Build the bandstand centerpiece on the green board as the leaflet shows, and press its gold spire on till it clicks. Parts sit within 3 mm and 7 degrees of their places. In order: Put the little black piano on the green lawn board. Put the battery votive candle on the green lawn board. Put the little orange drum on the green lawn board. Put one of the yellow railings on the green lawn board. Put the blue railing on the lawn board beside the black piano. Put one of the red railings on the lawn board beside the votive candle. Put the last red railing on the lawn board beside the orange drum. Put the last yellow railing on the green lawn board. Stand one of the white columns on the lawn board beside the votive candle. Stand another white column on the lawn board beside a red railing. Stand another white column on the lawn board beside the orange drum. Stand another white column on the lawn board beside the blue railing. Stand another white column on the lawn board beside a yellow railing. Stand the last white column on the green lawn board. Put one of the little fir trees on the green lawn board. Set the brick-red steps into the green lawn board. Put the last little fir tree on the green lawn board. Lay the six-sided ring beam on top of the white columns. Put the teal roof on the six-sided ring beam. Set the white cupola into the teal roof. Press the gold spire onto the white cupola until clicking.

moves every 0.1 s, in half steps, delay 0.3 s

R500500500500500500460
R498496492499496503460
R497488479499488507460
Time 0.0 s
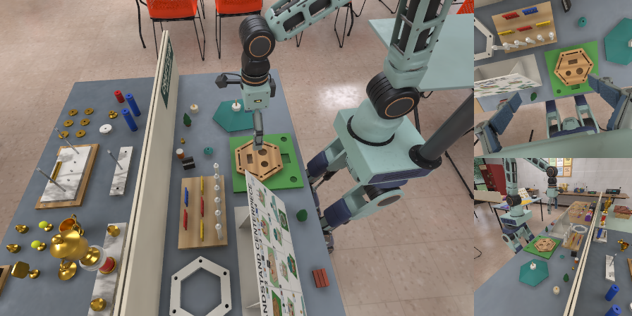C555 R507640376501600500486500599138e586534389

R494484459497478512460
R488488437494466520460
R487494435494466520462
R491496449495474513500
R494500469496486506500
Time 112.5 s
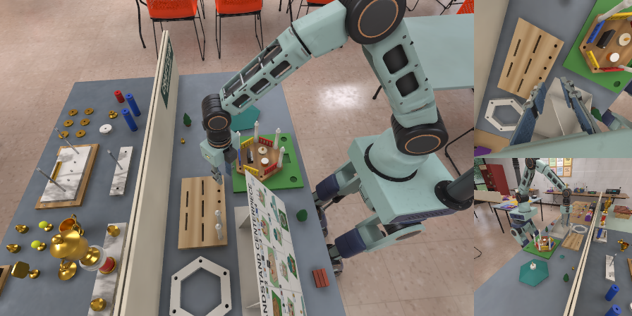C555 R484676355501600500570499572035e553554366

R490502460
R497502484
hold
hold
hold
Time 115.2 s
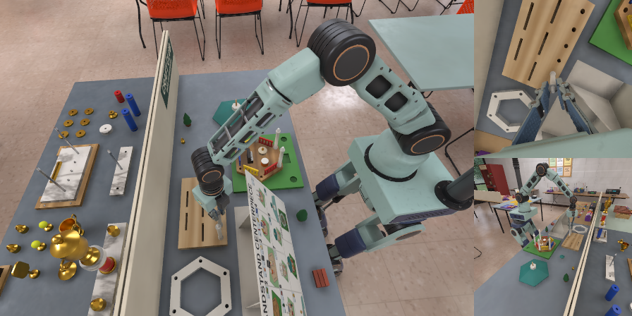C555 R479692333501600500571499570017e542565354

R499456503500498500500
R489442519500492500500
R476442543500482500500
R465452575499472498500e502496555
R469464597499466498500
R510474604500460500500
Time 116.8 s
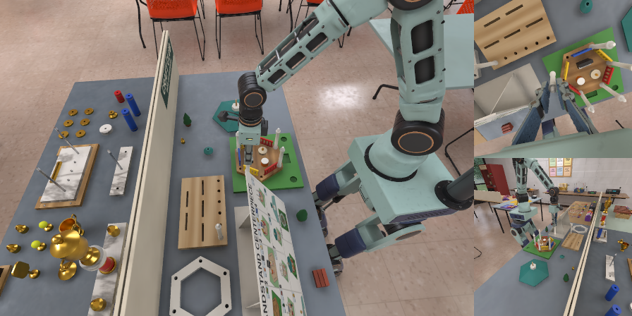C555 R508672374499600500503500600017e573542377

hold
hold
hold
R500522500502500499500
R499542498
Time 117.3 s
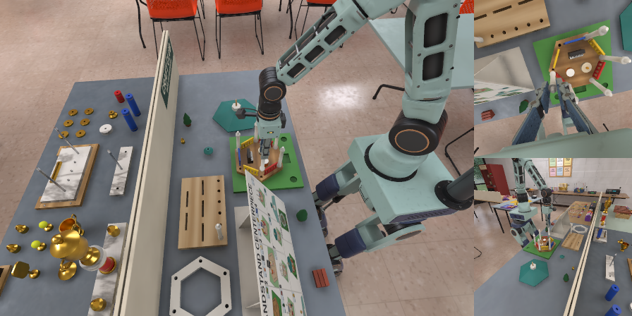C555 R519674380500600499492501600017e579540378

R499550498
R500544500501500502500
R500530500
R500516500
R500514500
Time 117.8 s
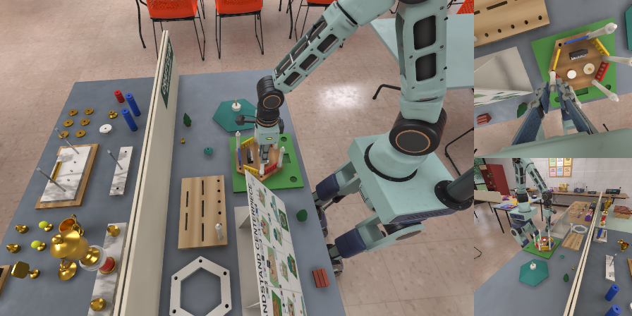C555 R518681380501600500492500600017e574543380

R500516500
R500516500
R500510500
R500504500
hold
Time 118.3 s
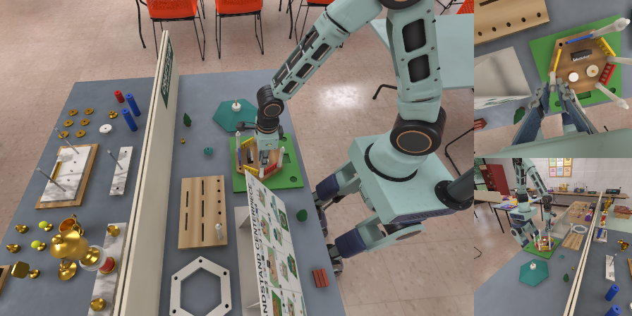C555 R518687380500600501492500600017e570545381

hold
R500502500500500500511
hold
hold
hold
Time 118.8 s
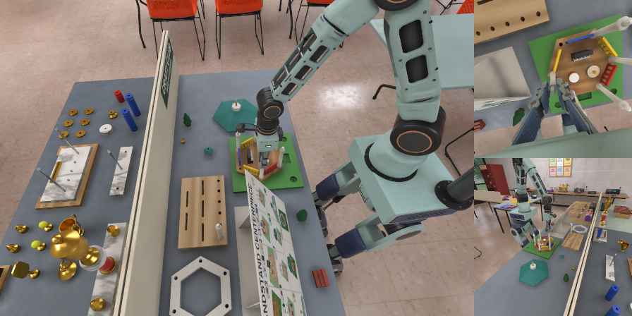C555 R518688380500600501492499600017e569546382

R500490500
R500476500
R500460500
R500448500
R480450494500504500507
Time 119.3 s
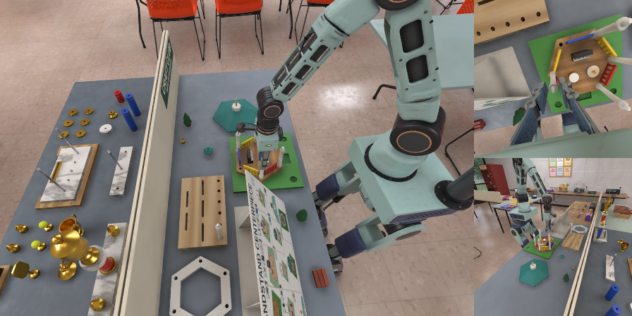C555 R518687380500600501492500600028e569546381

R442464481500512500500
R407482469499520498500
R390496464499526498500
R385502455500530500500
R391504439500534500500
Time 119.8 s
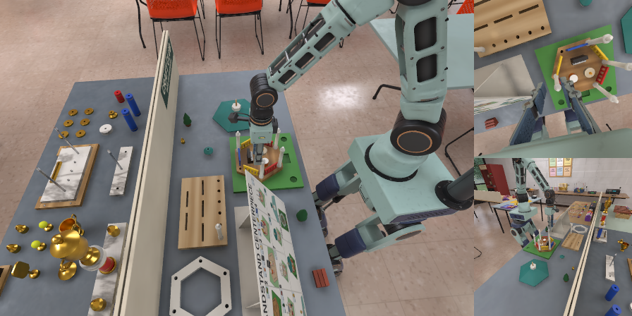C555 R510676377500600501498499600035e574543378

R409504417499536503500e435542467
R431506398499536503500
R458504385499534503500
R478504375501534502500
R495504378501530502500
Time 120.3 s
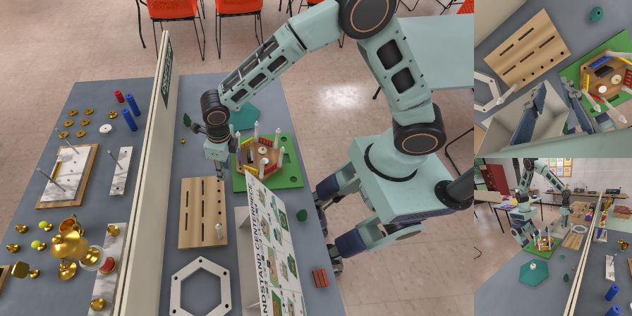C555 R482677360502600500528499596035e553554373

R506504384499526503500
R511502404498520501500
R509502431498514501500
R506502462
hold
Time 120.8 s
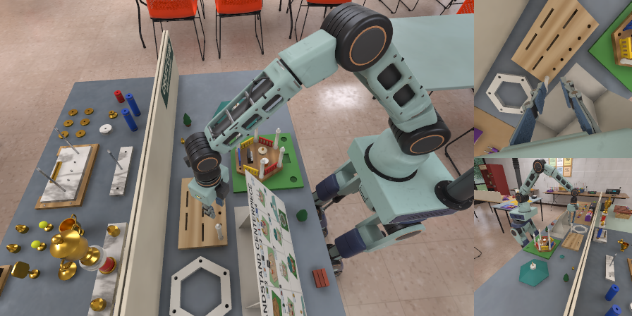C555 R479678331501600501552499585035e547559356

R501500497
R500500500500500500500
hold
hold
R500514500
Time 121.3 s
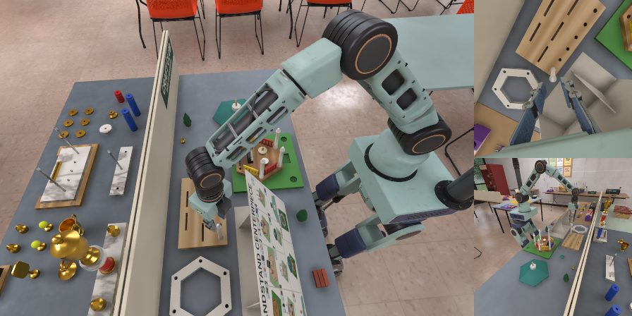C555 R480678321501600500558499582035e547559351

R500530500
R500548500
R498556501e476528501
R500552500
R500538500
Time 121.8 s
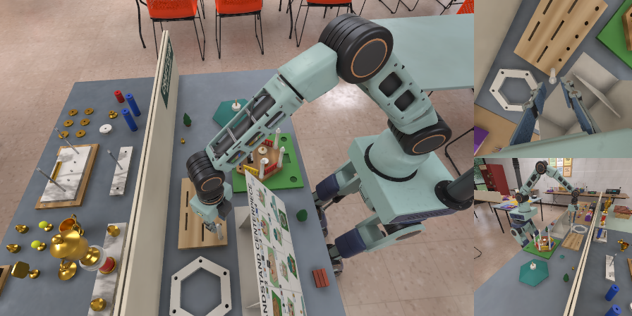C555 R480681321501600500558499582035e546561350

R500518500
hold
hold
R500500500500500500476
hold
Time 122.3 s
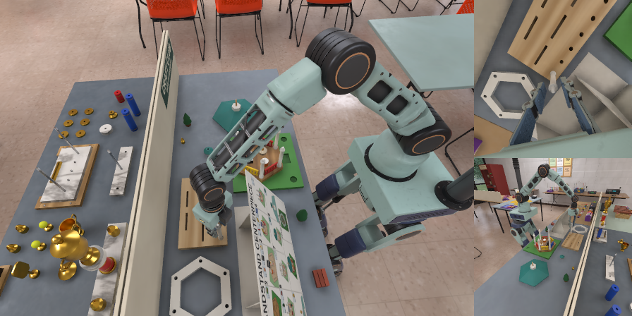C555 R480692321501600500558499582035e541566350

hold
hold
hold
hold
hold
R500500500500500500490
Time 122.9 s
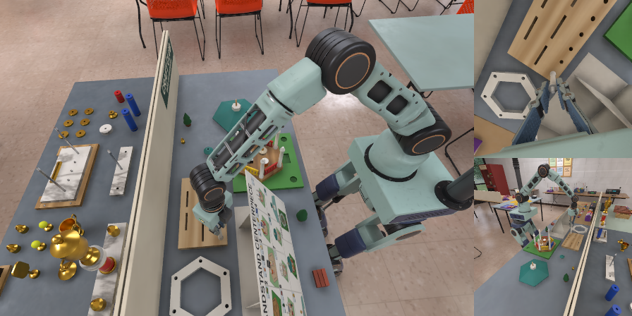C555 R480692321501600500558499582017e541566350

hold
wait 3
R500478500
R496458500
R472448498
R446450495
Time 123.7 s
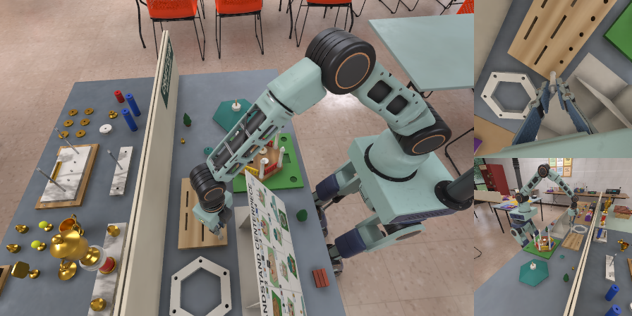C555 R480692321501600500558499582017e541566350

R442466495
R452478497
R473490500
hold
R500500500
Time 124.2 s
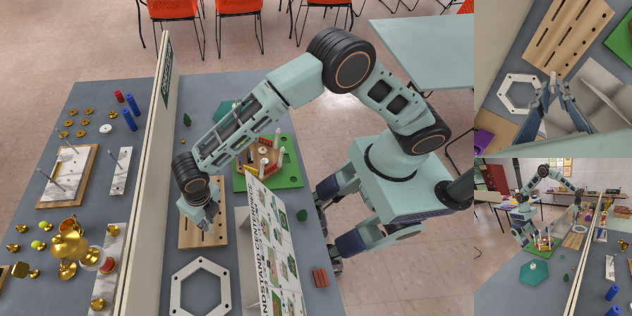C555 R472681320501600500558499582017e541567350

hold
hold
B499498500
B498494500
B497490500
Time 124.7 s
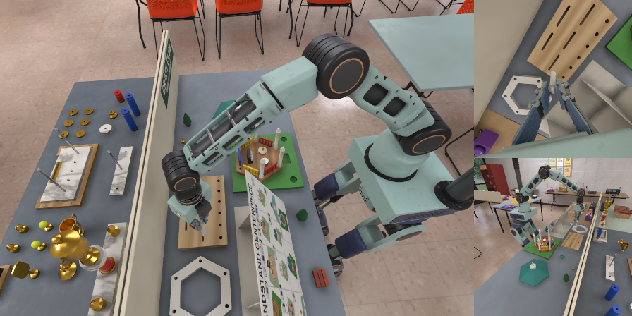C555 R468679320501600500558499582017e539569349

B496486500
B494483500
B493480500
B492476500
B491473500
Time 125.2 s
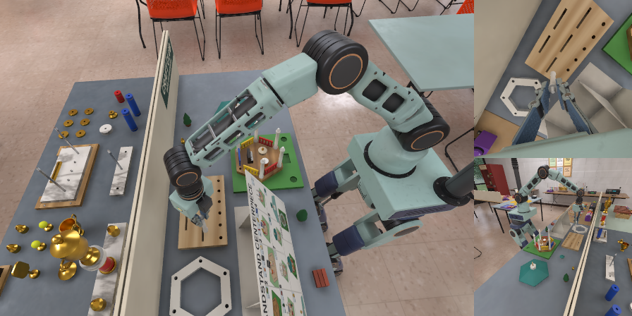C555 R468680324501600501558499582017e540569353

B490470499
B490468499
B489466500
B488465500
B488463500
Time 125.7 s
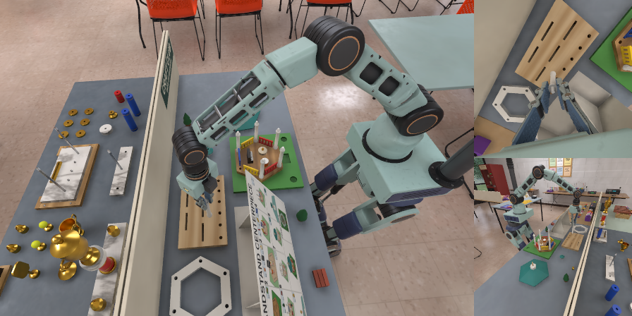C555 R471679338501600500558499582017e543569367

B487462500
B487462500
B487462499
B488462499
B488463500
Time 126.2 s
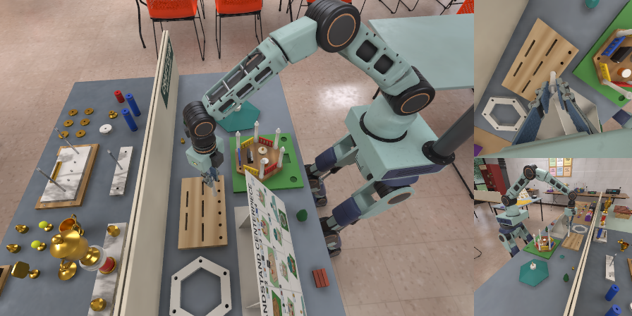C555 R474680359501600500558499582017e546569388

B488465500
B489466500
B490468500
B490470500
B490473499
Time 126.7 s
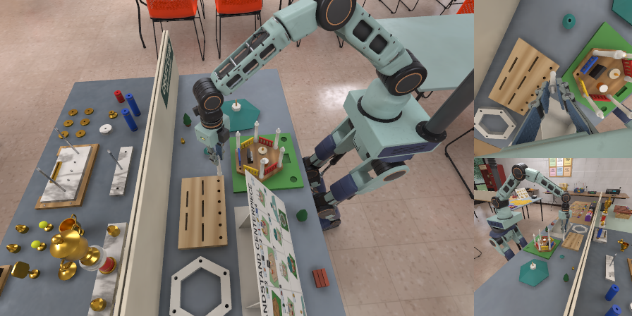C555 R478680378501600500558499582017e550569409

B492476499
B493479500
B494482500
B496486500
B497491500
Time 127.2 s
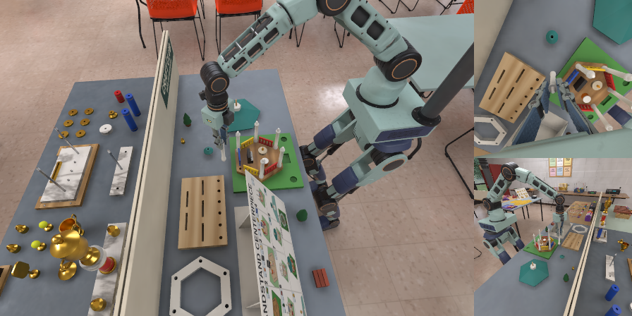C555 R481679397501600500558499581017e553569426

B498495500
hold
hold
R501498497500498500500
R509486491500488500500
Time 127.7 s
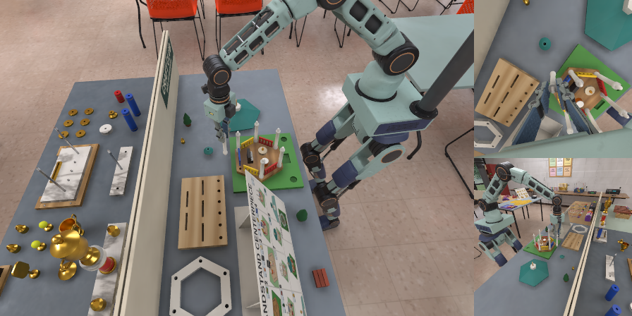C555 R483680404501600500558499582017e555569433

R519470484500474500500
R534464473500458500500
R544464461500444500500
R549474454502438499500
R549486454501440497500
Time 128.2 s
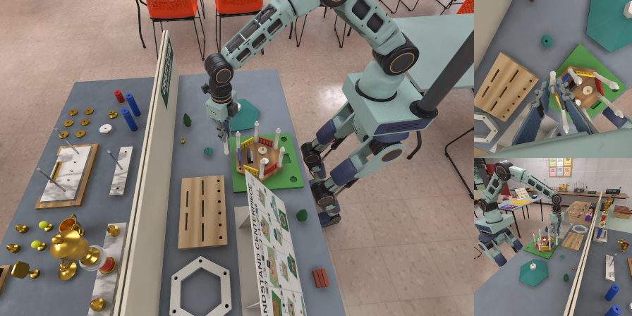C555 R485676402501600500550499587017e556566433

R537510467499452498500
R522526481500466500500
R510524493499482498500
hold
hold
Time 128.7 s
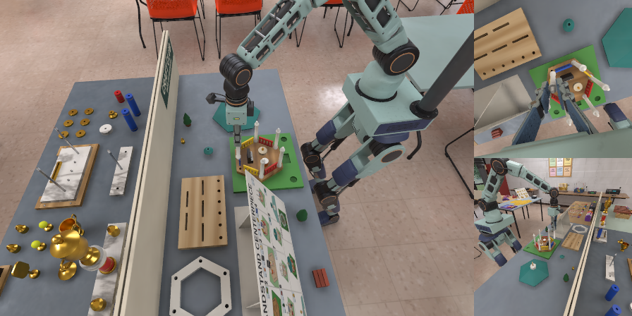C555 R496672391501600501500499600017e562560432

hold
R499522498
R500542500
R500550500
R498542501
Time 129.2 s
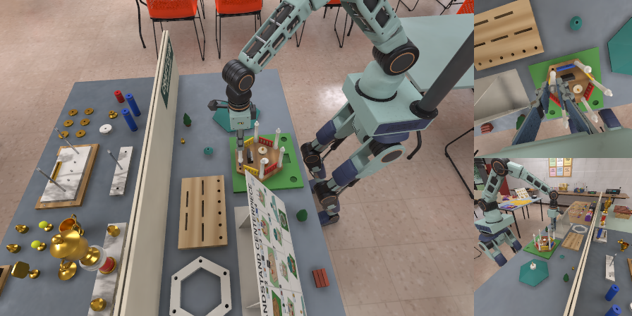C555 R498675390501600500492500600017e561561432

R500530500
R500518500
R501514502
R500516500
R500516500
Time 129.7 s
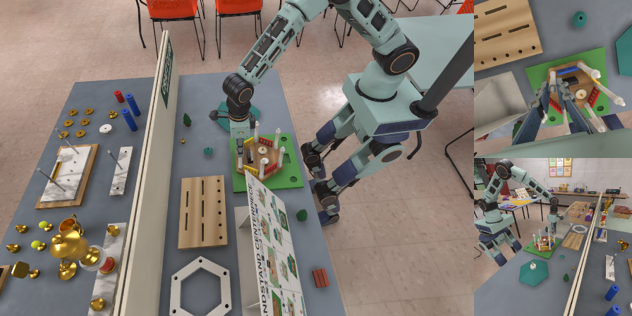C555 R498685390502600500492500600017e557566431

R500510500
R500504500
hold
hold
R500502500500500500511
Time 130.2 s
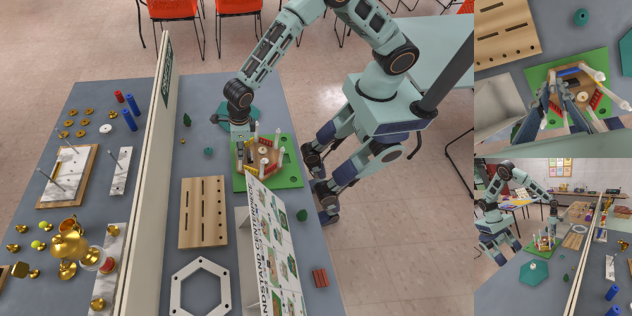C555 R498689390501600501492500600017e556567430

hold
hold
hold
R500490500
R499476498
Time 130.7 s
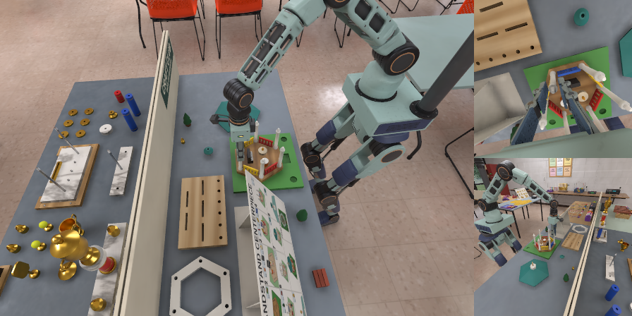C555 R498689390501600501492500600028e556567430

R500460500e512484512
R498446501
R514442489500500500528
R541444460
R569456436
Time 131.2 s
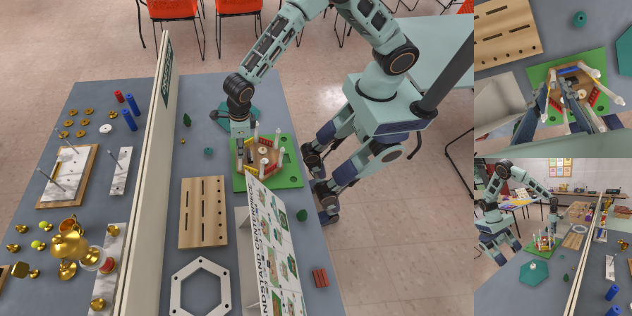C555 R498683390501600500492500600028e558565431

R589474422
R598488413
R601494409
R599500410
R600508412
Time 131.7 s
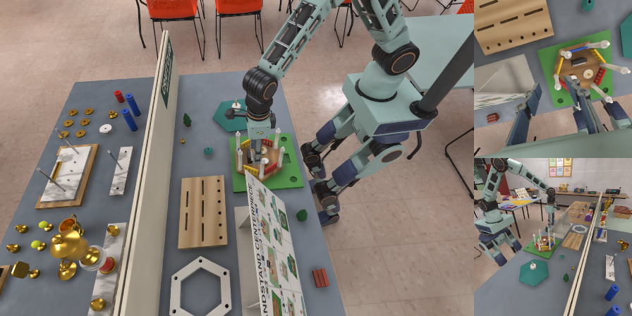C555 R514671376501600500492500600056e568556427

R598520413e519502456
R594536415
R581558428
R564582443
R540584463
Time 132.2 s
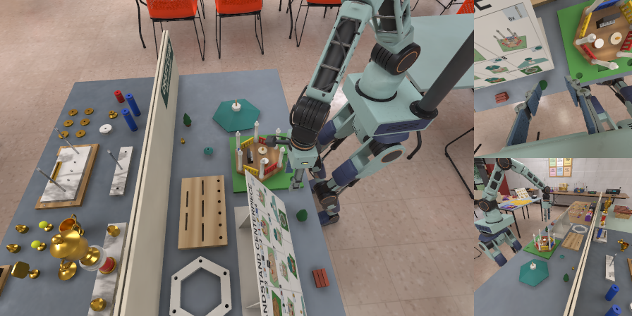C555 R541674352501600501492499600056e576553415

R520568482
R506542495498500501500
hold
hold
R499500503
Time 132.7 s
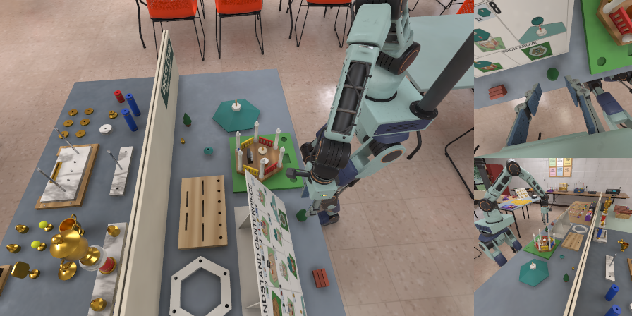C555 R553693341501600501492499600056e575561400

hold
R498512501
R497532499
R499558498
R500580500
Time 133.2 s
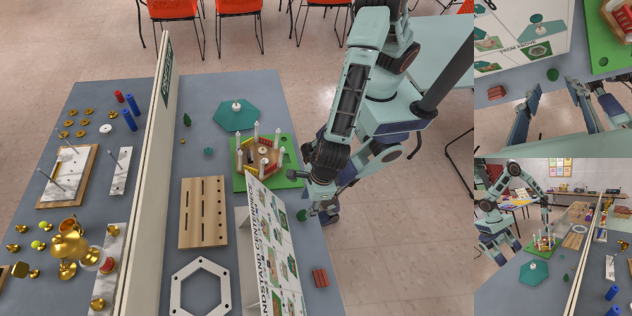C555 R553694341501600501492499600056e575562399

R500580500
R499566498
R500542500
R503520501
hold
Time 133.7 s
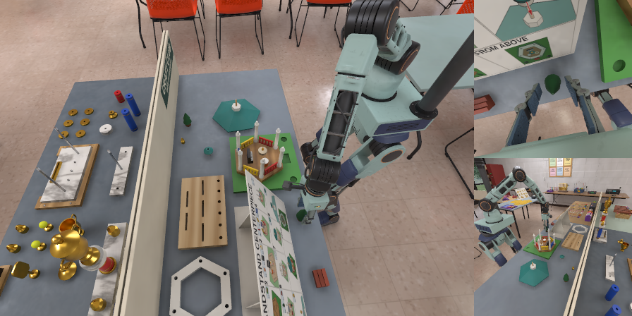C555 R553712341501600501492499600056e571571392

hold
R500498500500500500478
hold
hold
hold
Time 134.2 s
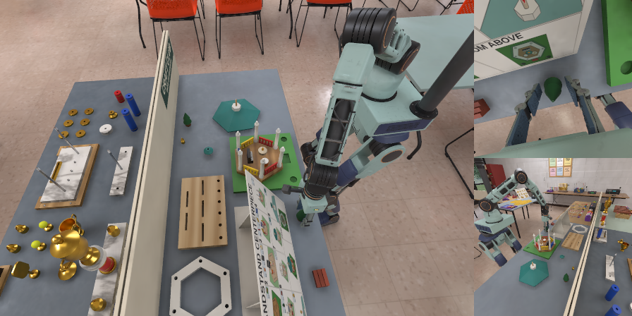C555 R553716341501600501492499600056e570575390

hold
hold
R500500500500500500493
R500500500500500500504
hold
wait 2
